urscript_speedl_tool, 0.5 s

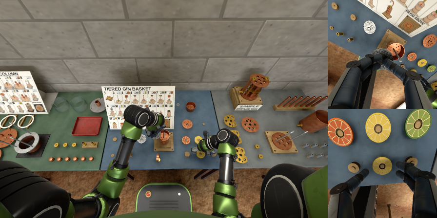R 220 865 241, 1 100 0, 100 -1 1, 60, tips 0 -39 145, 12 38 147, -12 38 147. L -41 705 299, -2 100 0, 90 2 43, 3, tips 0 10 144, 12 -9 146, -12 -10 146. Base. Head 0 58. Camera 912, 0 85 53, 100 0 0

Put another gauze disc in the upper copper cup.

speedl(in_tool([0.000, 0.000, 0.000, 0.00, 0.00, 0.00]), a=5) # right
rq_move(133) # right
set_thumb([0.000, 0.000, 0.000]) # right
set_index([0.000, 0.000, 0.000]) # right
set_middle([0.000, 0.000, 0.000]) # right
speedl(in_tool([-0.008, 0.009, -0.009, 0.00, 0.00, 0.00]), a=5) # left
rq_move(255) # left
set_thumb([0.000, 0.000, 0.000]) # left
set_index([0.000, 0.000, 0.000]) # left
set_middle([0.000, 0.000, 0.000]) # left
set_base([0.000, 0.000, 0.000])
set_head([0.00, 0.00])
